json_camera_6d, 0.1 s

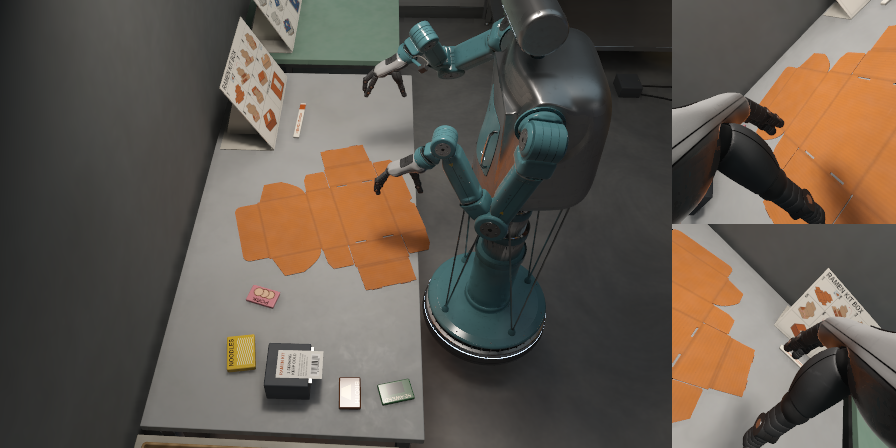R 155 -411 1968, 2 65 76, -100 -4 6, 96, tips 15 -12 123, 21 106 124, 4 106 125. L 180 -99 1778, 2 65 76, 100 4 -6, 96, tips 15 12 123, 21 -106 124, 4 -106 125. Base. Camera 1485, -2 -65 -76
{"right": {"position": [0.155, -0.411, 1.968], "rotation": [-0.068, 0.758, -0.649, -0.998, -0.039, 0.058], "gripper": 0.096, "thumb": [0.015, -0.012, 0.123], "index": [0.021, 0.106, 0.124], "middle": [0.004, 0.106, 0.125]}, "left": {"position": [0.180, -0.099, 1.778], "rotation": [0.068, -0.757, 0.649, 0.997, 0.040, -0.058], "gripper": 0.096, "thumb": [0.015, 0.012, 0.123], "index": [0.021, -0.106, 0.124], "middle": [0.004, -0.106, 0.125]}, "base": [0.000, 0.000, 0.000]}

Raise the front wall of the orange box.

{"right": {"position": [0.154, -0.412, 1.969], "rotation": [-0.068, 0.756, -0.651, -0.998, -0.039, 0.059], "gripper": 0.096, "thumb": [0.015, -0.012, 0.123], "index": [0.021, 0.106, 0.124], "middle": [0.004, 0.106, 0.125]}, "left": {"position": [0.179, -0.100, 1.779], "rotation": [0.068, -0.756, 0.651, 0.997, 0.039, -0.059], "gripper": 0.096, "thumb": [0.015, 0.012, 0.123], "index": [0.021, -0.106, 0.124], "middle": [0.004, -0.106, 0.125]}, "base": [-0.005, 0.037, 0.005]}
